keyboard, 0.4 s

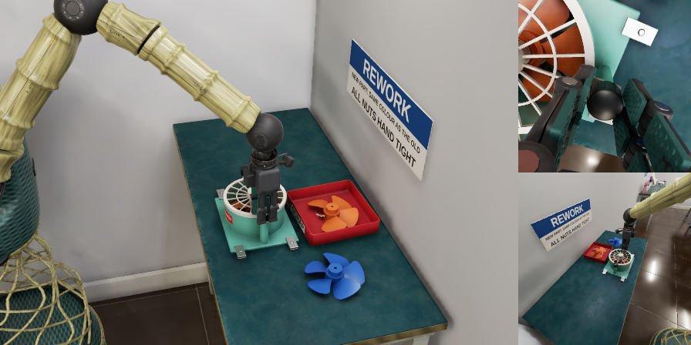R 13 915 1121, 0 100 -1, 32 -1 -95, 31. Camera 1025, 0 58 82, 100 0 0

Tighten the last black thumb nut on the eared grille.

> w1 q1 z9
